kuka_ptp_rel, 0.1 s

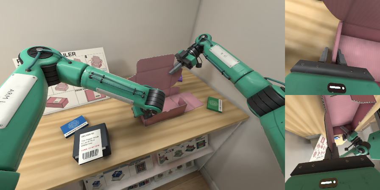R joints 85 25 -66 54 -53 98 -78, 704 -109 183, -34 73 -59, -90 -43 -1, 3. L joints 102 15 -109 112 70 -93 126, 543 46 26, 45 30 -84, 48 -87 -6, 30. Torso joints 547. Base. Camera 139 5 488, 76 5 -64, 7 -100 0

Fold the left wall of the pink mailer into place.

R: PTP_REL {A1 -0.01, A2 0.04, A3 0.01, A4 0.11, A5 0.00, A6 -0.04, A7 0.04}
R: GRIP(0.0)
L: PTP_REL {A1 0.20, A2 0.54, A3 0.37, A4 0.56, A5 -0.40, A6 0.62, A7 -0.32}
